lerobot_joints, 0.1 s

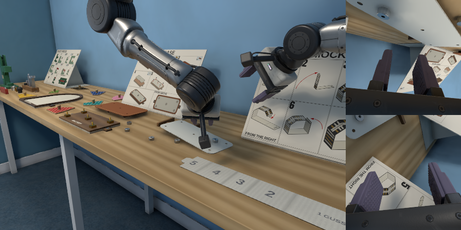R joints -33 11 -49 115 -25 -35 99, 155 55 173, 56 52 -65, 47 44 76, 70. L joints 18 37 -121 103 -48 -92 -54, 138 187 81, 79 0 -61, 0 100 0, 34. Torso joints 650. Base. Camera -513 127 275, 94 21 -27, 22 -98 -1
{"right_j1.pos": -33.1, "right_j2.pos": 11.1, "right_j3.pos": -48.5, "right_j4.pos": 114.8, "right_j5.pos": -24.7, "right_j6.pos": -35.2, "right_j7.pos": 99.2, "right_grip.pos": 74, "left_j1.pos": 17.6, "left_j2.pos": 36.6, "left_j3.pos": -120.9, "left_j4.pos": 103.4, "left_j5.pos": -47.6, "left_j6.pos": -91.7, "left_j7.pos": -54.2, "left_grip.pos": 36, "t1.pos": 649.8, "forward.pos": 0.0, "left.pos": 0.0, "turn_left.pos": 0.0}

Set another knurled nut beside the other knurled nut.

{"right_j1.pos": -33.1, "right_j2.pos": 11.0, "right_j3.pos": -48.5, "right_j4.pos": 114.8, "right_j5.pos": -24.7, "right_j6.pos": -35.1, "right_j7.pos": 99.2, "right_grip.pos": 74, "left_j1.pos": 16.1, "left_j2.pos": 32.8, "left_j3.pos": -120.4, "left_j4.pos": 100.7, "left_j5.pos": -48.1, "left_j6.pos": -90.5, "left_j7.pos": -56.3, "left_grip.pos": 36, "t1.pos": 649.8, "forward.pos": 0.0, "left.pos": 0.0, "turn_left.pos": 0.0}
